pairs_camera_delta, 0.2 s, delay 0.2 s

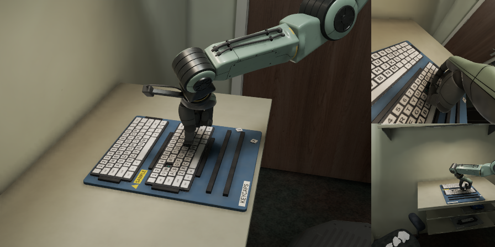R 15 38 1007, -1 88 48, 16 -47 87, 2, tips 22 40 128, 24 70 130, 8 54 76, -13 52 68. Base. Camera 537, 0 -88 -47

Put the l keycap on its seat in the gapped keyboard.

position x=-3 y=+4 z=+9 rotation rx=+0.0 ry=+6.0 rz=+2.9 grip=-2 thumb thumb_x=+1 thumb_y=+6 thumb_z=-3 index index_x=+1 index_y=-5 index_z=-2 middle middle_x=+0 middle_y=+0 middle_z=+0 ring ring_x=+0 ring_y=-1 ring_z=+1 | base forward=+0 left=+0 turn_left=+0.0
